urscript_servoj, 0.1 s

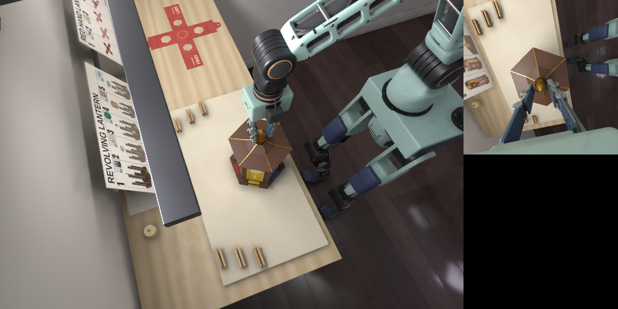R joints -3 20 -5 99 2 61 -95, 508 -15 236, 0 0 -100, -100 -2 0, 35. Torso joints 406. Base. Camera 692 307 893, -12 -40 -91, -94 34 -3
servoj([-0.0463, 0.3511, -0.0953, 1.7323, 0.0373, 1.0569, -1.6500])
rq_move(191)
set_torso([0.406])
set_base([0.000, 0.000, 0.0000])

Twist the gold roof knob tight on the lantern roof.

servoj([0.0254, 0.3502, -0.0080, 1.7318, 0.0046, 1.0567, -2.0774])
set_base([0.000, 0.000, 0.0002])
